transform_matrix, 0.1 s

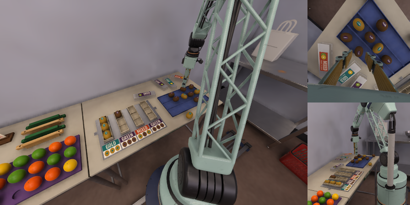R 573 -451 957, 0 2 -100, -58 81 1, 57. Base. Head -30 46. Camera 50 170 1493, 60 -35 -72, -50 -87 0
matrix: -0.815 -0.580 -0.004 0.573 -0.580 0.815 0.015 -0.451 -0.006 0.015 -1.000 0.957; gripper: 0.057
base: 0.000 0.000 0.000
head: -0.522 0.803

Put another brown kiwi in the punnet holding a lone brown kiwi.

matrix: -0.813 -0.583 0.002 0.573 -0.583 0.813 -0.003 -0.451 0.000 -0.004 -1.000 0.954
